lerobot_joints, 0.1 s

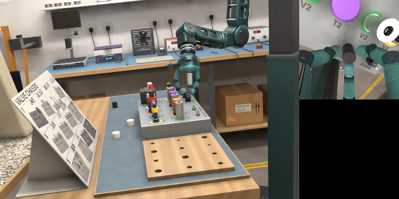R joints -64 -1 108 32 -86 118, 185 323 98, 8 3 -100, 62 -79 3, 28, tips 0 -23 152, 19 11 152, -19 11 152. Torso joints 831. Base. Camera -509 1491 452, 59 -77 -26, -81 -58 -10
{"j1.pos": -63.6, "j2.pos": -0.6, "j3.pos": 108.3, "j4.pos": 32.3, "j5.pos": -86.0, "j6.pos": 117.6, "grip.pos": 19, "thumb_x.pos": 0.0, "thumb_y.pos": -23.2, "thumb_z.pos": 152.5, "index_x.pos": 19.2, "index_y.pos": 11.1, "index_z.pos": 152.4, "middle_x.pos": -18.6, "middle_y.pos": 10.7, "middle_z.pos": 151.9, "t1.pos": 830.8, "forward.pos": 0.0, "left.pos": 0.0, "turn_left.pos": 0.0}

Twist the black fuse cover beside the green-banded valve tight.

{"j1.pos": -62.4, "j2.pos": 4.6, "j3.pos": 102.8, "j4.pos": 37.4, "j5.pos": -102.2, "j6.pos": 96.7, "grip.pos": 14, "thumb_x.pos": 0.0, "thumb_y.pos": -18.5, "thumb_z.pos": 152.5, "index_x.pos": 15.6, "index_y.pos": 8.7, "index_z.pos": 152.6, "middle_x.pos": -15.8, "middle_y.pos": 9.3, "middle_z.pos": 153.0, "t1.pos": 830.8, "forward.pos": 0.1, "left.pos": 0.0, "turn_left.pos": 0.0}
